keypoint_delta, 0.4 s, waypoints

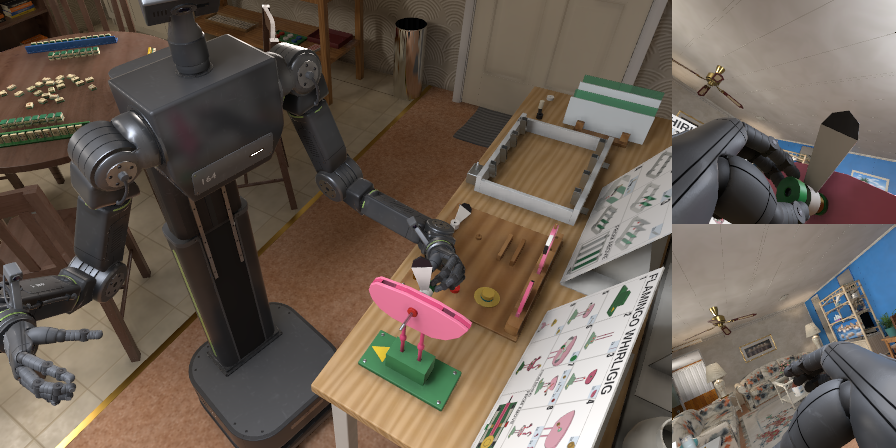R -376 597 365, 97 24 -1, 8 -35 -93, 81, tips 13 -10 103, 18 89 104, 3 90 105, -11 90 102, -24 88 86. L 151 761 604, -57 1 -82, -66 59 46, 17, tips 13 -23 105, 20 -51 105, 5 -52 105, -9 -36 47, -18 -35 43. Base. Camera 981, -3 70 71, 100 4 0

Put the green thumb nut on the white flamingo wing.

R501500500500500500500500500 L499501501516491490489499509t500485496i499504499m499510496r500501500l500500500 B500500500
